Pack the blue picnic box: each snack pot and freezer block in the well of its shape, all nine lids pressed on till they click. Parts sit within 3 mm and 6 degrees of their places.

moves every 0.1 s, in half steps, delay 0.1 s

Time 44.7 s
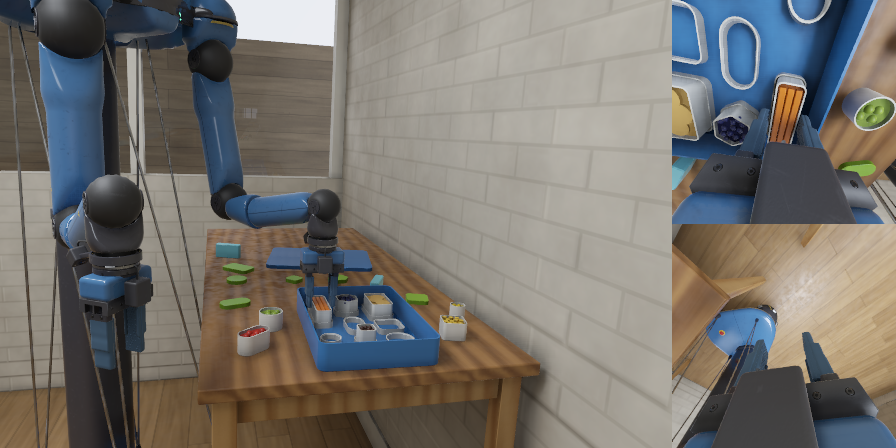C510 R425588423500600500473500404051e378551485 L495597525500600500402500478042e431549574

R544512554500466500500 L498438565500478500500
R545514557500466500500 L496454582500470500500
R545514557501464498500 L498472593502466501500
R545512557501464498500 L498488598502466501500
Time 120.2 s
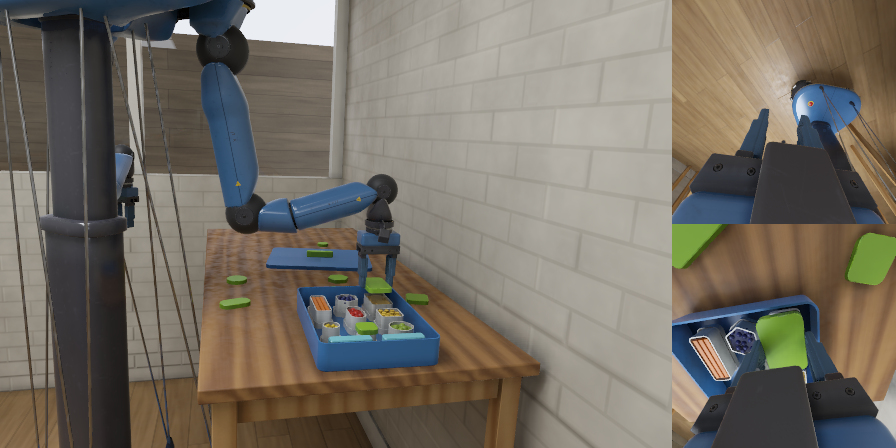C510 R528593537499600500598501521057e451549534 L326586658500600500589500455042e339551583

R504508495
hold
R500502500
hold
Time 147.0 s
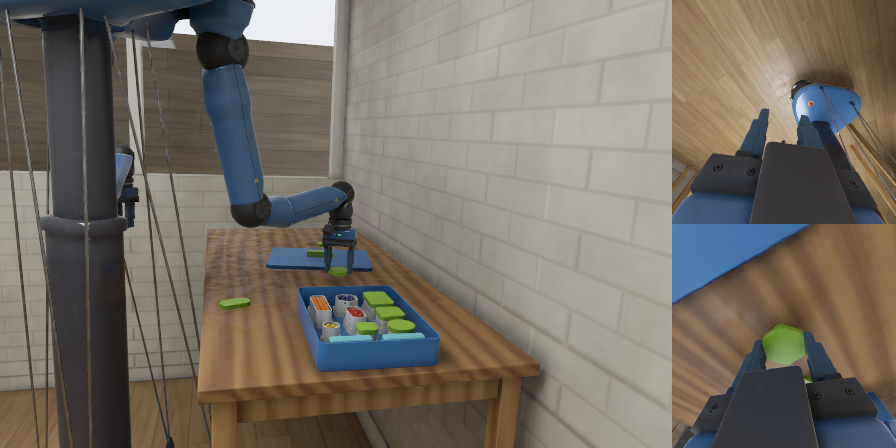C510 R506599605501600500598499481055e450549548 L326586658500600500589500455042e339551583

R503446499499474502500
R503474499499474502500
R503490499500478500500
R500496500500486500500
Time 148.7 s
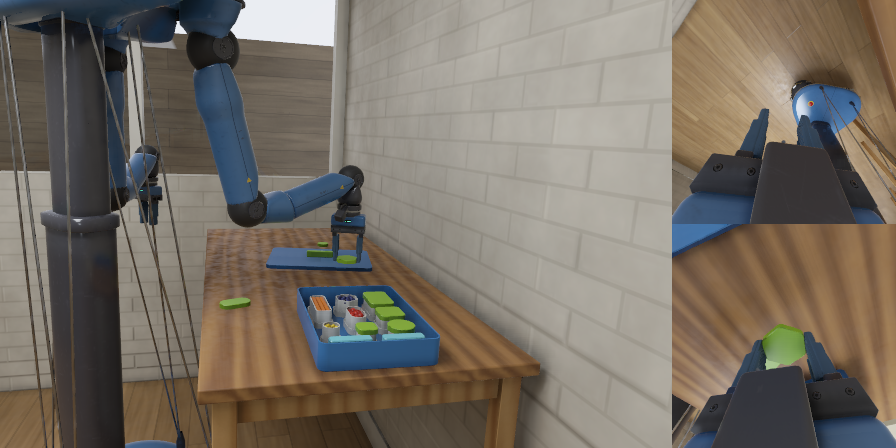C510 R513591589500600500599500483055e447548546 L346586678500600500579500438042e345551604

B521523426
B522524423
B522524421
B522524422
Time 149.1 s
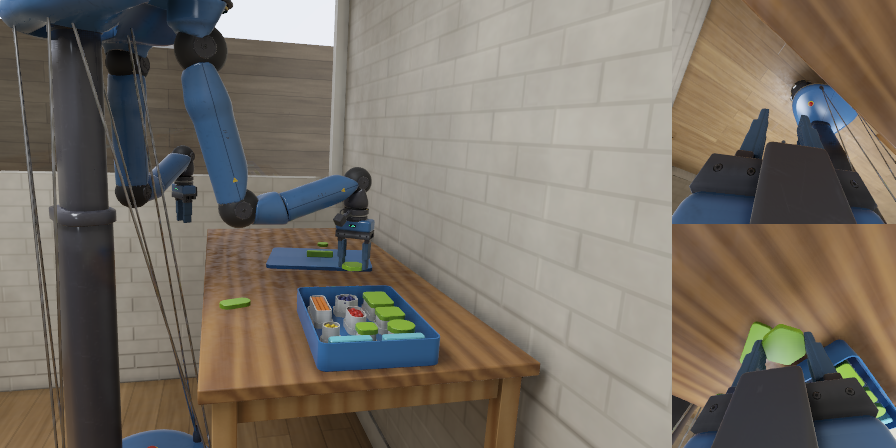C510 R516591571500600500592500461055e442548543 L374586695500600500563500422042e357551623

B522524423
B521524425
B519522430
B518520436
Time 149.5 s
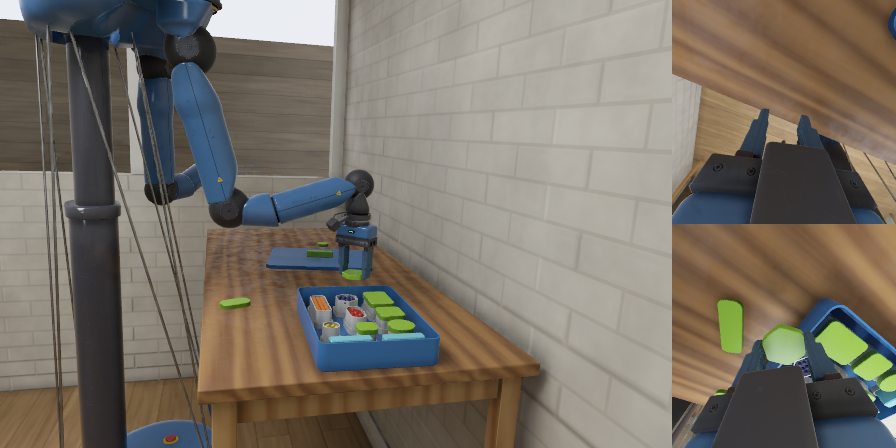C510 R515591551500600500580500441055e436548542 L406586705500600500543500410042e372551639

B516518443
B513515451
B511513460
B508510469
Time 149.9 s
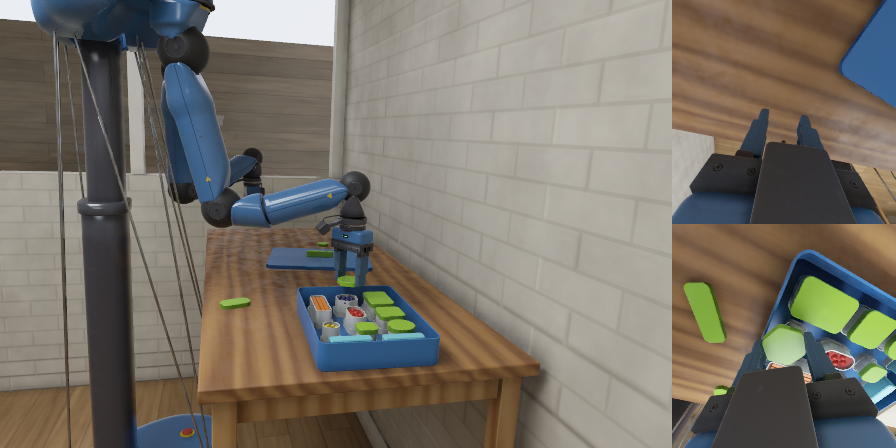C510 R511591538500600500570500428055e432548542 L429586708500600500527500404042e384551648

B505507479
B502503490
hold
hold
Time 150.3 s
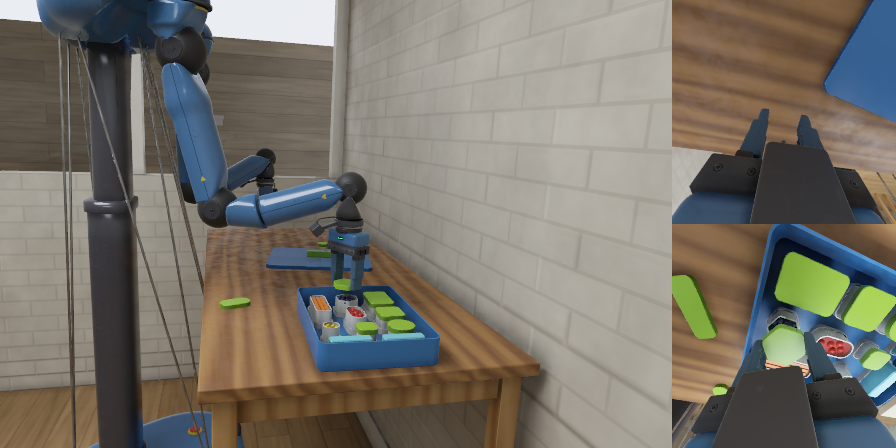C510 R509591534500600500566500425055e431548542 L437586708500600500522500402042e387551650

hold
hold
hold
R503506503
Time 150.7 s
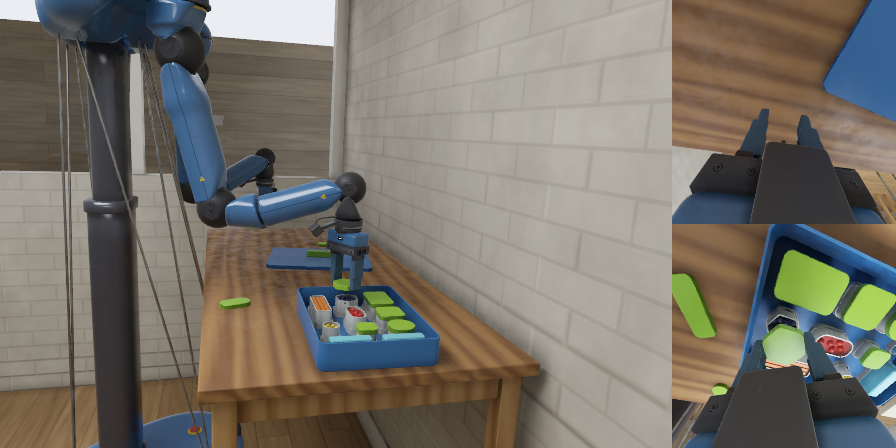C510 R509591534500600500566500425055e431548542 L436586708500600500522500402042e387551650

R506512507
R505512504500498500500
R502508501
R500504500
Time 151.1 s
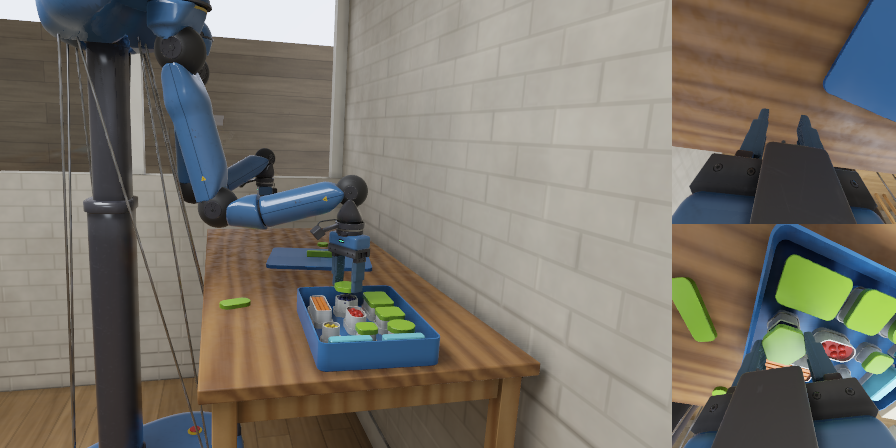C510 R510594535500600500566500425055e432548542 L436586708500600500522500402042e387551650

hold
hold
R500500500
hold
R498508499
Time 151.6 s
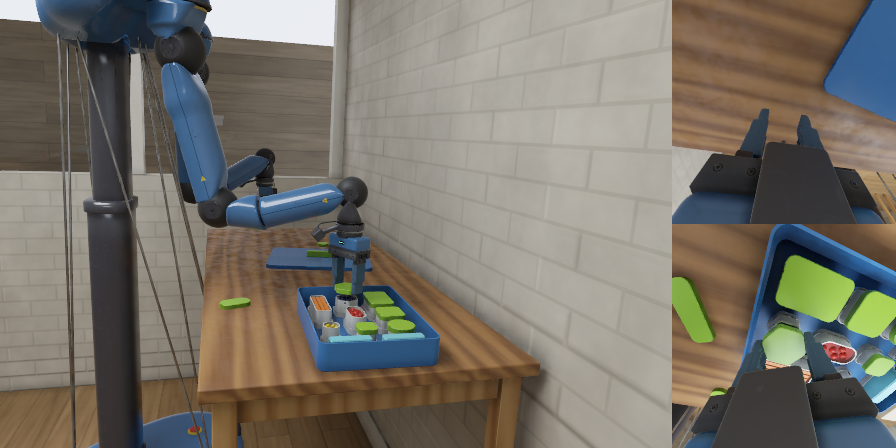C510 R510594535500600500566500425055e432548542 L436586708500600500522500402042e387551650

R498524499
R500532500
R500528500
R499524502
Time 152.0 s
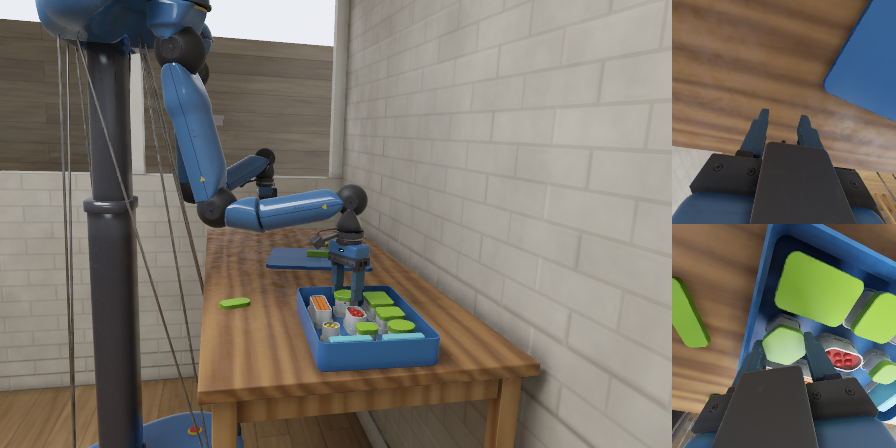C510 R510600535500600500566500425055e431548542 L436586708500600500522500402042e387551650

R497522501
R498522499
hold
hold
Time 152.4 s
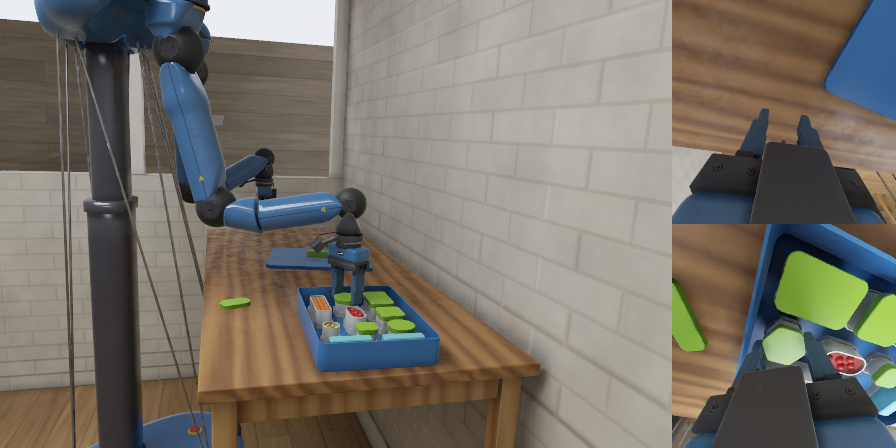C510 R510601535501600500566499425055e431548542 L436586708500600500522500402042e387551650

hold
R498512499
R498504499500500500510
R498502499500500500507
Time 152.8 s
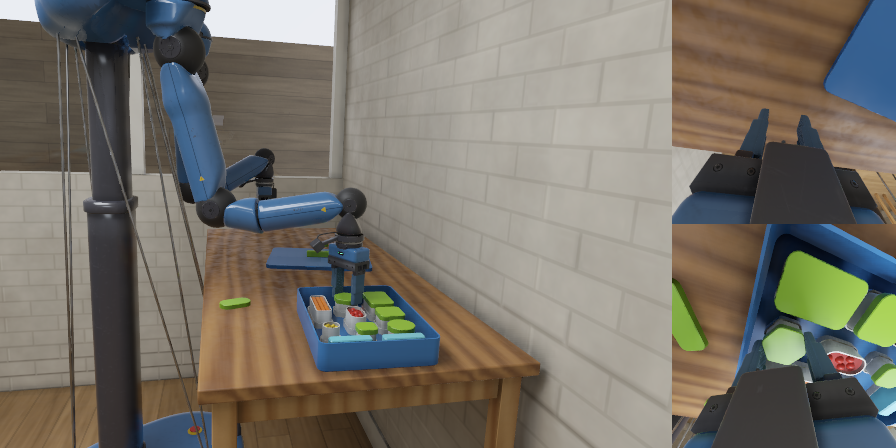C510 R510601535500600500566500425055e431548542 L436586708500600500522500402042e387551650

hold
hold
hold
hold
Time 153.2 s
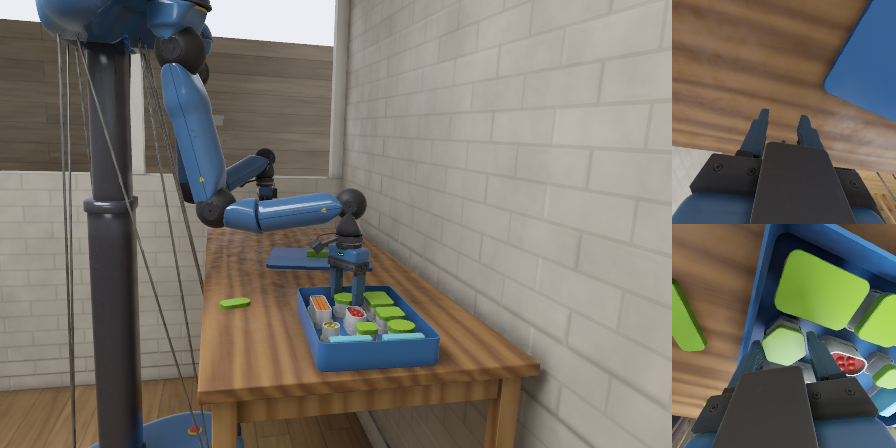C510 R510601535500600500566500425062e431548542 L436586708500600500522500402042e387551650

R500496500 L504500502500502500514
R496476498500502500500 L523506503500508500500
R490454493500506500500 L547512508500514500500
R470444480502514501500 L570518514500522500500
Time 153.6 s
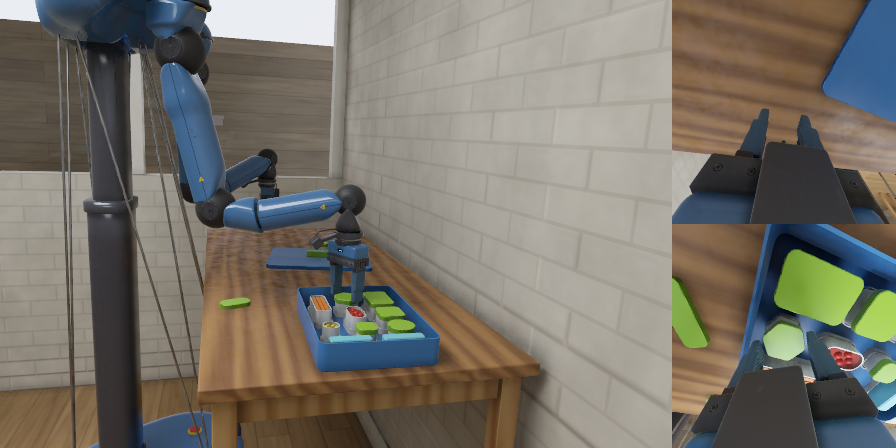C510 R509596534501600500565499424062e430548542 L441587709500600500517500401053e389551652

R449446466502522501500 L585524516500528500500
R436460456499530502500 L593526517500530500500
R430476451499534502500 L595524518501530498500
R429490449500534500500 L595524518501530498500
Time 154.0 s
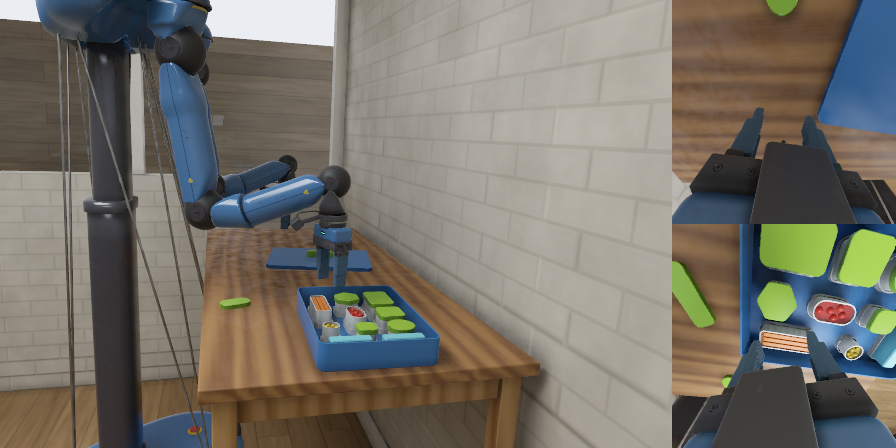C510 R496587525500600500548500412062e421550541 L461593713499600500495500400056e401548662

R431498449500532500500 L595524518500530500500
R438500457499530502500 L593524517501530498500
R449500466499524502500 L591524517501528498500
R465500476499516502500 L579524515501524498500
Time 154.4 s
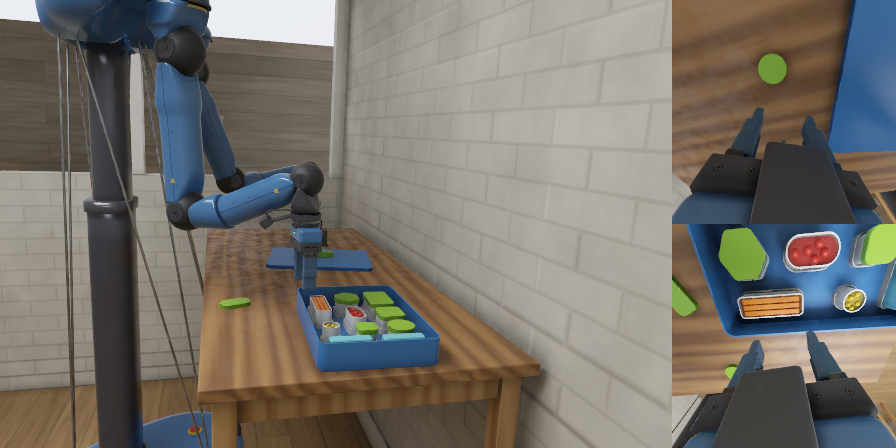C510 R483586516501600500527500404062e411551543 L482599716499600500473500404056e417542670

R477500483499512502500 L564522513499520497500
R489500491 L544518509499514497500
L526514505501510498500
L512510503
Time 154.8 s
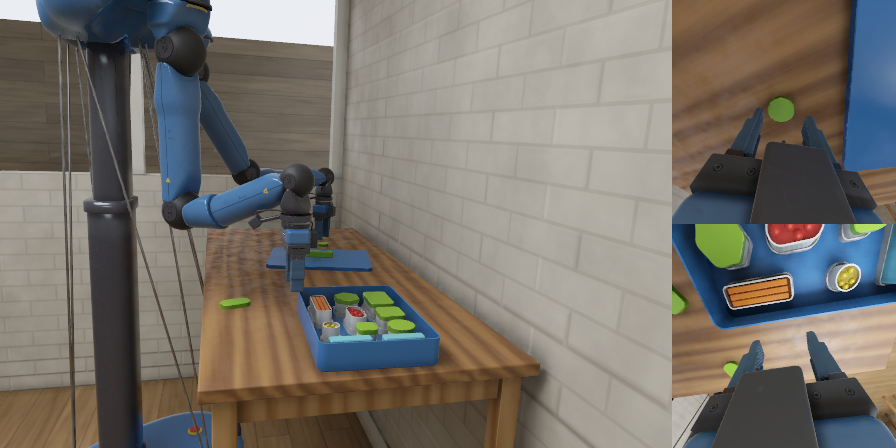C510 R480586513500600500522500402062e410551544 L492603719500600500461500408056e426537675

L504506502
hold
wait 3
R498500499
R499500497
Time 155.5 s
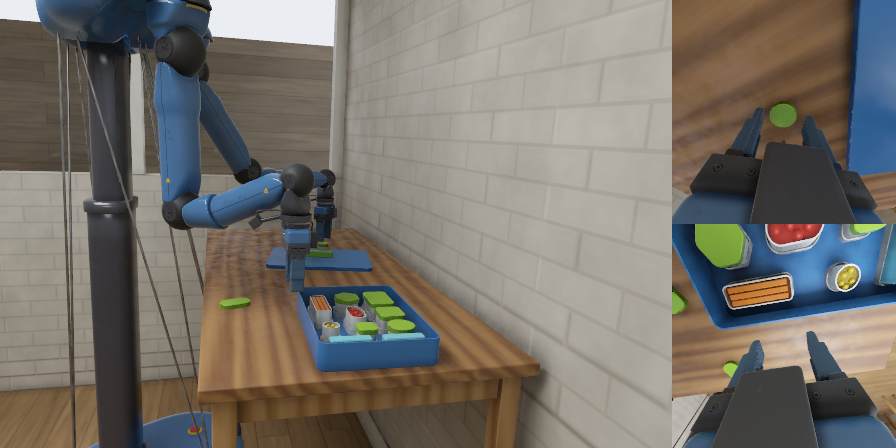C510 R480586513500600500522500403062e410551544 L493604719500600500461500408056e426537675

hold
hold
hold
L497514501
L496526500
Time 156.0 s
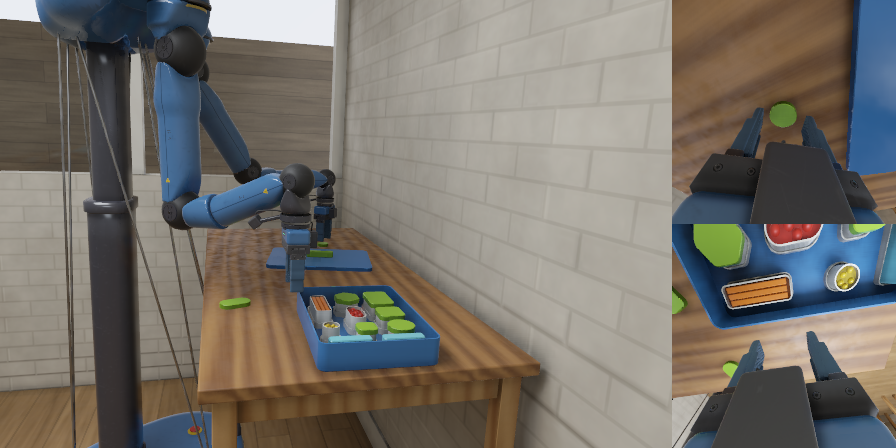C510 R480586513500600500522500403062e410551544 L493604719500600500461500408056e426537675

L496526500
L497520501
hold
L500502500
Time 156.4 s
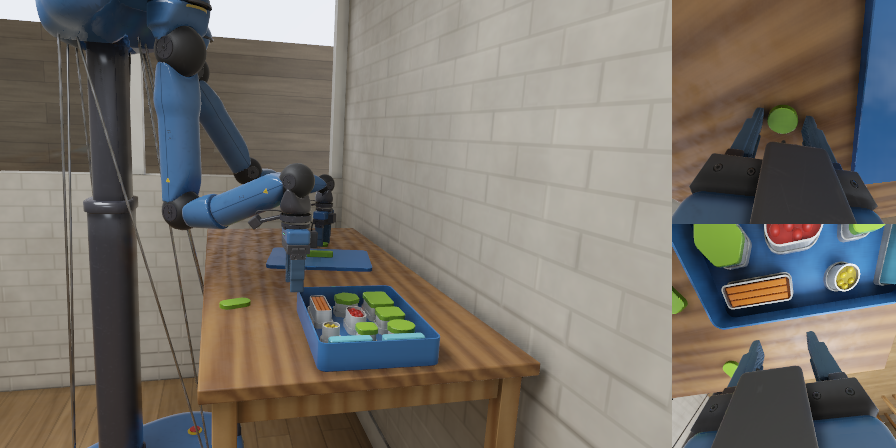C510 R480586513500600500522500403062e410551544 L492609719500600500461500408056e426537675

L500500500500500500460
L500500500500500500460
L500498500500500500460
L500498500500500500460
